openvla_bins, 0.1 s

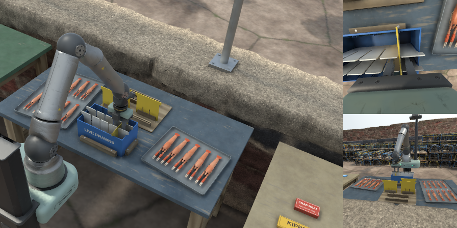R -245 61 1802, -11 73 67, 89 38 -27, 28. Base. Camera 1401, 11 -74 -67

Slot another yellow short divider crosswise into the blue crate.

128 128 128 128 128 128 65 128 128 128
